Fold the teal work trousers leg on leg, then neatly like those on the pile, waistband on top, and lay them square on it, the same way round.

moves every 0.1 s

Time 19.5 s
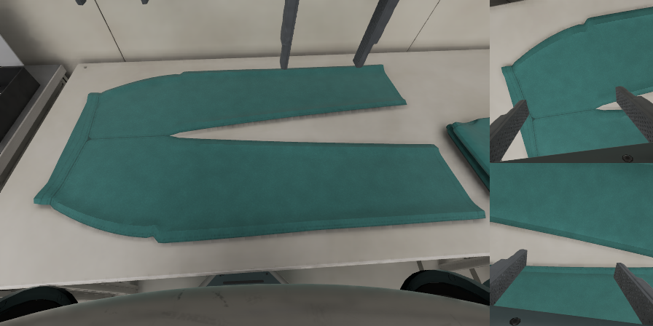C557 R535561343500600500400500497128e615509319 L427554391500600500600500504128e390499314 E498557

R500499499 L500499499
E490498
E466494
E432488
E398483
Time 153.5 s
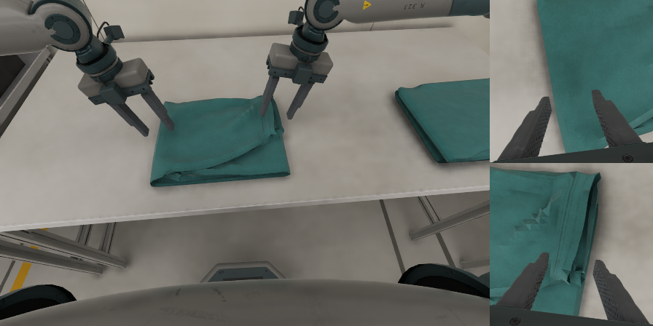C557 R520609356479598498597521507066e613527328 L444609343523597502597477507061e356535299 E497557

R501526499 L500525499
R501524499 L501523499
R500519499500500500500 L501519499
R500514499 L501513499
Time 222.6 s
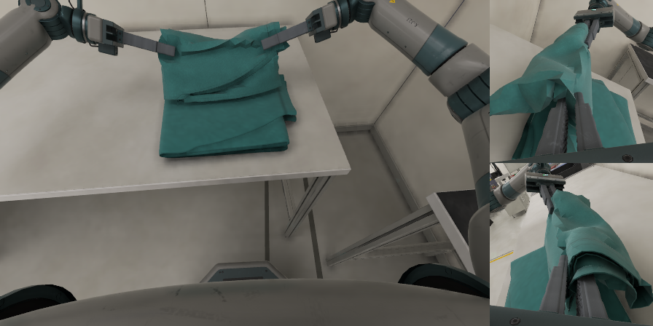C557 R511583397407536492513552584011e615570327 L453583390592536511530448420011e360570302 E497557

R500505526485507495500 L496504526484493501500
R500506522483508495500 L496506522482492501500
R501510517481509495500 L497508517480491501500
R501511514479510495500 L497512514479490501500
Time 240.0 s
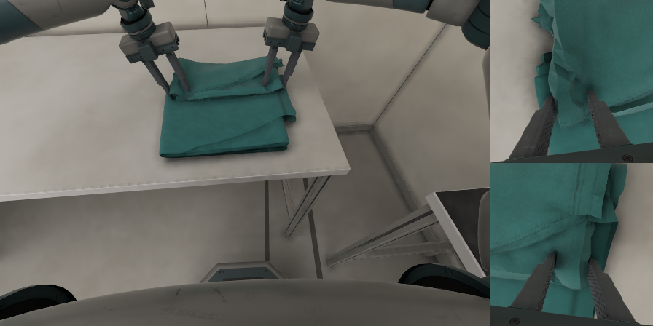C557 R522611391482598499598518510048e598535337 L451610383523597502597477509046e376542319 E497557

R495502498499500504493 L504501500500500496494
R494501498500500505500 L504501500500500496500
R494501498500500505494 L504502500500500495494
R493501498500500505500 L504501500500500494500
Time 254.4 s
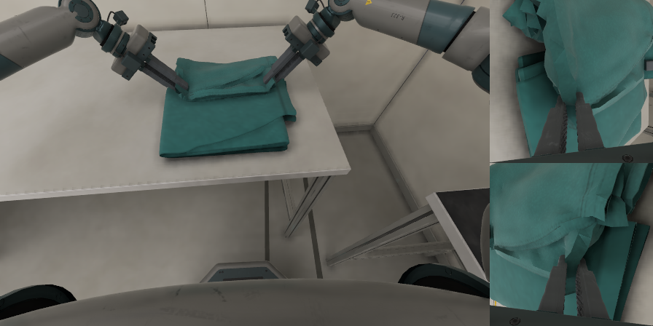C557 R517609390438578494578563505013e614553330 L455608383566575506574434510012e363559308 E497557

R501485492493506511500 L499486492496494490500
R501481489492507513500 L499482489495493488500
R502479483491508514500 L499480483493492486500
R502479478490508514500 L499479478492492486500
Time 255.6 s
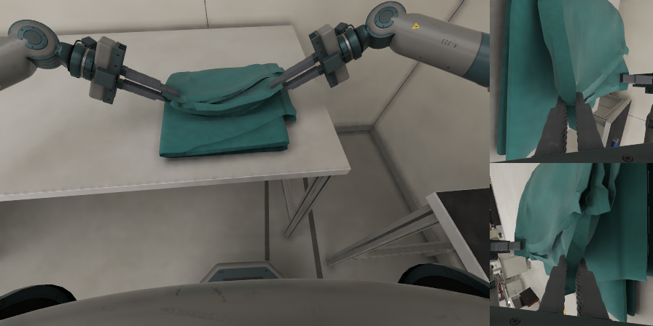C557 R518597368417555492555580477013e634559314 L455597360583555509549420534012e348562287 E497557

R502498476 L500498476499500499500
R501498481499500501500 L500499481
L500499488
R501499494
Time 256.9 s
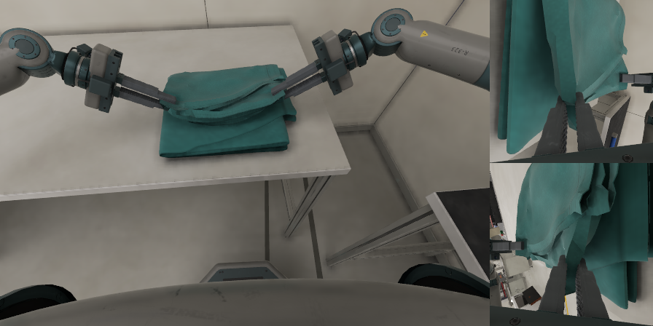C557 R519597362416554492554581476013e638559310 L455597354584554508548420535012e345562282 E497557

R501492487499501502500 L500492488499499498500
R502490483498501502500 L500490484499499498500
R502490481498501503500 L500490482499499497500
R502490480 L500491481499499497500
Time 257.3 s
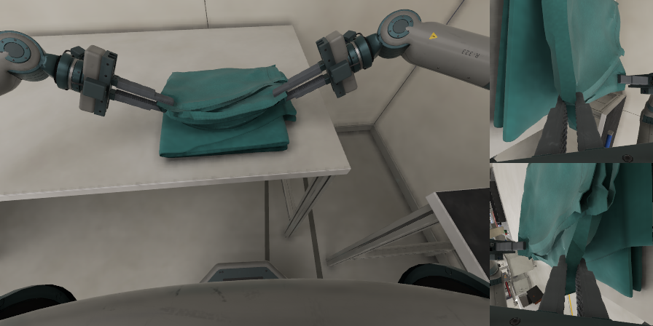C557 R519594357415552492552581474013e641559307 L455594349585552509546419536012e343561279 E497557

R502493480498501503500 L500493481499499497500
R502495480498501503500 L500495481498499497500
R502497480498501503500 L500497481498499497500
R502498480498501503500 L500498481499500497500
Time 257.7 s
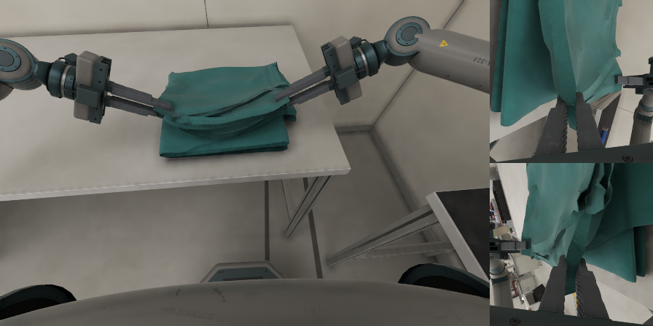C557 R519593351413549491549582471013e644559303 L455593343587549509543418538012e341561274 E497557

R502498483 L499499484499500497500
R501499487499500502500e505498494 L500499487
R501499492e502500497
Re501499499
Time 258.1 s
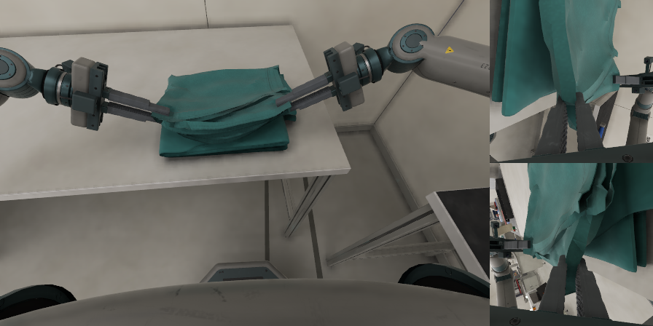C557 R519593347412547491548583470013e646559301 L455593340588547508541417539012e339562270 E497557

L500498498
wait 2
R501498499
hold
R501499499501500501500 L499500498501500499500
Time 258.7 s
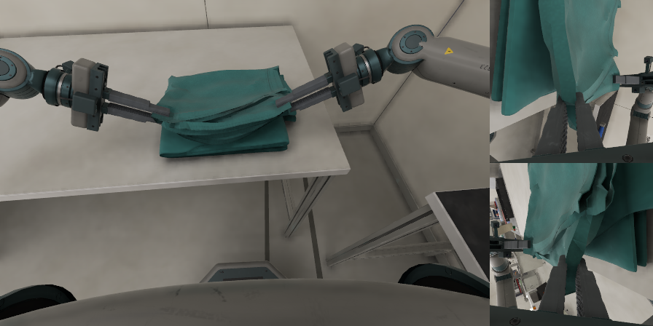C557 R519593347412547491548583471013e646559301 L455593340588547508541417539012e339561270 E497557

R501502498502500502500 L499502498502500499500
R501505497503499503500 L500505496504501498500
R501509495505497505500 L500509495507503497500
R501512494507496506500 L500512494509504496500
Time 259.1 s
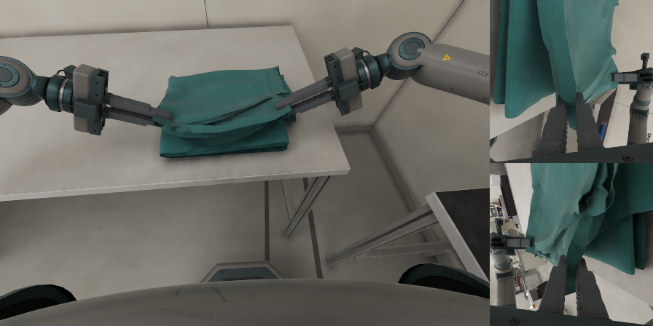C557 R520595346411544491545586475013e646561300 L455595339589545509540414533012e339563269 E497557

R501514494509496507500 L500514494510504495500
R501515495509496507500 L500515494510504495500
R501515495509496507500 L500515495510504495500
R501515495509496507500 L500515496510504495500
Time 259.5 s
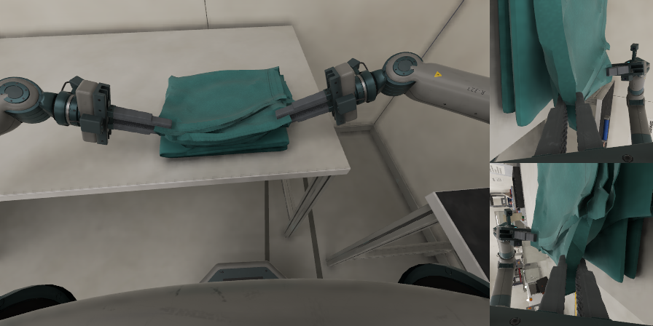C557 R520601345408538491539591486012e647567297 L455601337592538509536409521012e339567266 E497557

R500514496509496508500 L500515496510504495500
R500515496509497508500 L500514496510503495500
R500514497509497508500 L500514497511503495500
R500513497509497506500 L500513497510503495500
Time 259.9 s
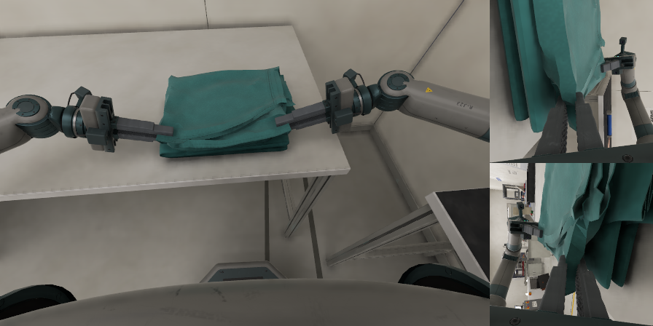C557 R520606344405531491532595497012e647574295 L455606337594532510531405509012e339572264 E497557

R500510498507498505500 L501510498508503496500e502509500
R499507499505498503500 L501507498e501505501
R500503499502499502500
L501501499501500500500
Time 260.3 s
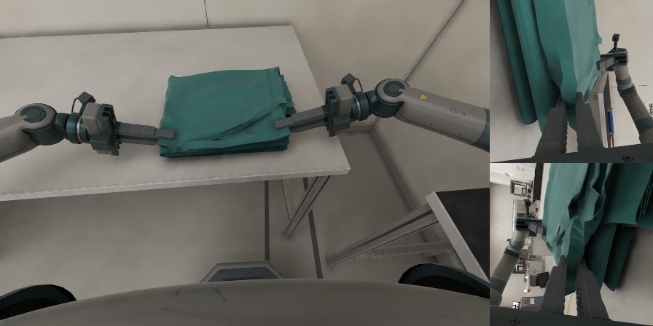C557 R520608344405528491528596503012e647578294 L455608336595529510528404504012e339574264 E497557

R500500499
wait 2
R499497499 L501497499
R499495499500500500510 L501495499500500500510
R498493499500500500508 L502493500500500500509
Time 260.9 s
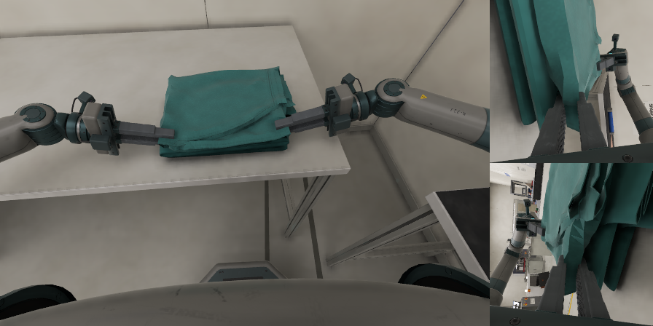C557 R519607344404528490528596503022e647578294 L455607336595529510528404503022e339574264 E497557

R498494499500500500508 L502494500500500500509
R498491499 L503491500
R498491499500500500513 L502493499500500500511
R498493499 L502493499
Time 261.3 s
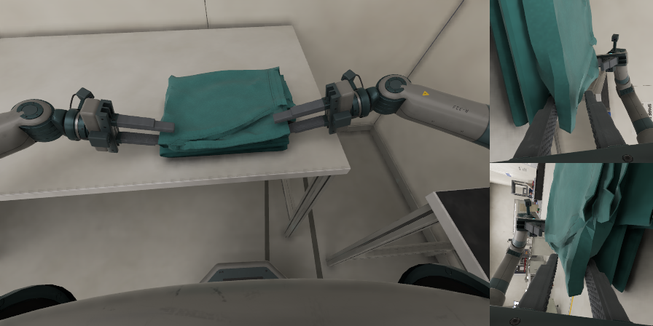C557 R519605344405528490528596503041e647577294 L456605336595529510528404503041e339573264 E497557

R499496499500500500503 L501496499500500500503
R502497499 L499496499
R505498499 L496498499
R510498500 L491498499
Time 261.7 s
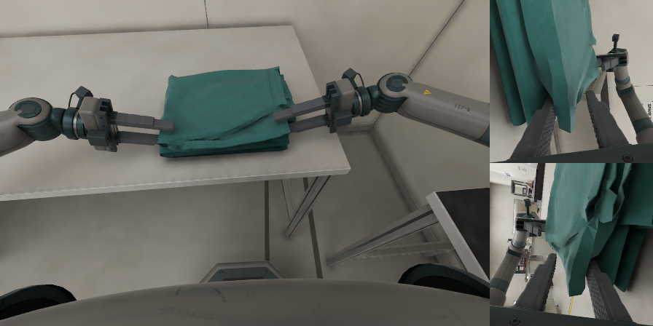C557 R519604344405528490528596502044e647577294 L456604336595529510528404503044e339572264 E497557

R514499500 L486499498
R520499501 L480499497
R525499501 L475499497
R530498502500500499500 L470498497
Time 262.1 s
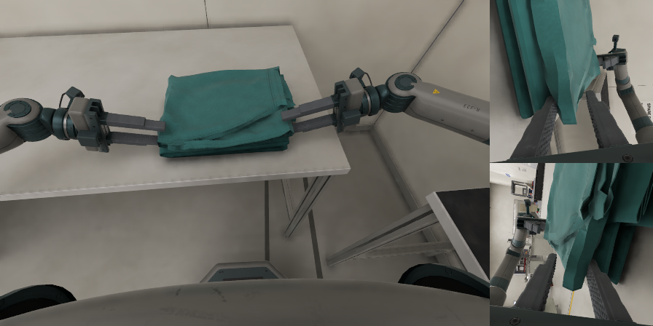C557 R525604344405528490528596502044e649576291 L450604336595529510528404503044e338571260 E497557

R534497503500500499504 L467496498500500501504
R536494506501500498500 L464494499500500503500
R538491509501500496512 L463491502500501504512
R538483522501500493500e503481502 L462483509500501507500
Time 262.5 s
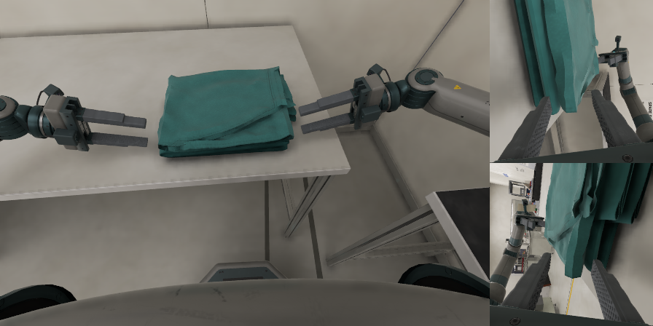C557 R536602346405530491530595503060e653573286 L438602336595531510531405503060e336567255 E497557

R537475535501499490514e497477515 L462476517499501510514
R535469546501499488500 L463469525499500512500
R533468550501500486512 L465468528498500514512
R532469549502500486500 L467470528498500514500
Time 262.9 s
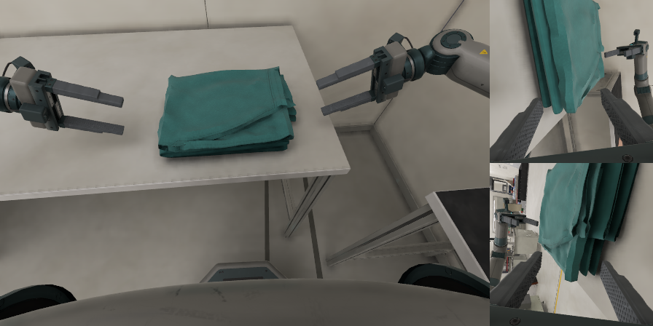C557 R548594359410542491542591504086e651565291 L426594343590542509542409504086e335563257 E497557

R530472546502500486512 L469472526499500514512
R528475543502500486500 L471475525499500514500e506487526
R526477541501500486508 L473477525499499514508e507487527
R522480536501501487500 L476480523499499513500
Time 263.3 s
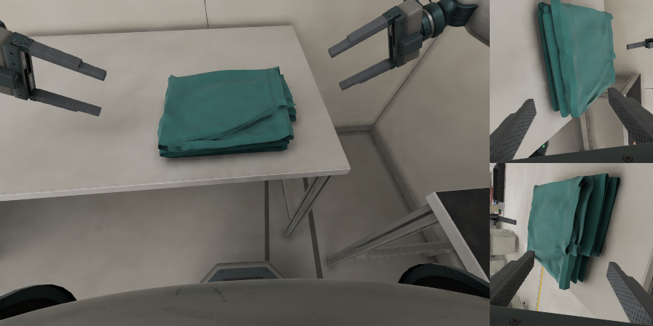C557 R558585374417556491555583506106e645558302 L416585352582556508556417506106e337559265 E497557

R518484530501501489504 L480484520499500511504
R513489522501500491500 L486489515499500508500
R509492516501500493500 L490492510500500506500
R504495509 L495495505
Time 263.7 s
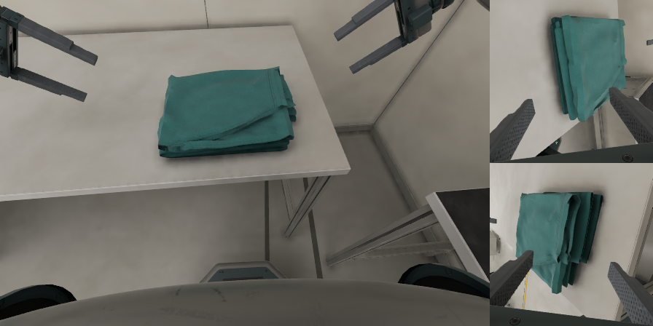C557 R563581383424564492564577506110e640553309 L410581357576565507564424507110e339556271 E497557

L497497502500500502500
hold
hold
hold
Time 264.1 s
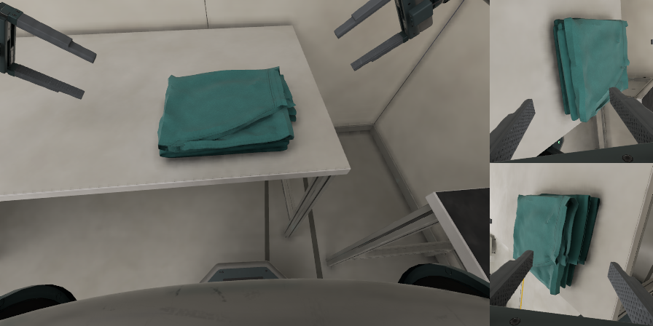C557 R564581384425566492565575506110e639552310 L409581358575566507566425507110e340556273 E497557

hold
hold
hold
hold
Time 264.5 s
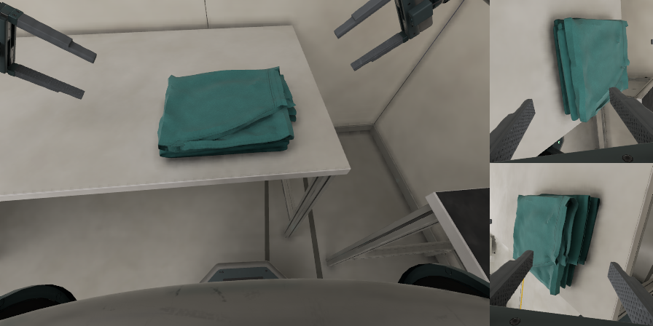C557 R564581384425566492565575506110e639552309 L409581358575566507566425507110e340556273 E497557

hold
hold
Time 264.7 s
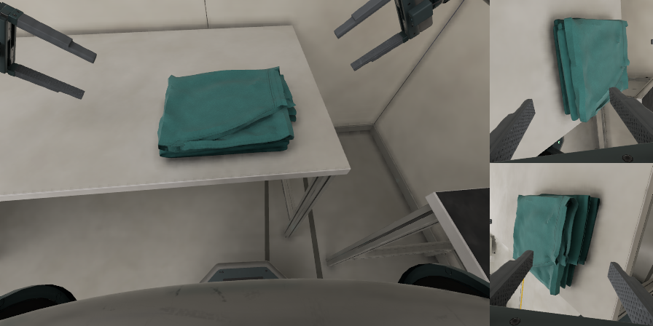C557 R564581384425566492565575506110e639552309 L409581358575566507566425507110e340556273 E497557

hold
R501499499
hold
L501499499
done
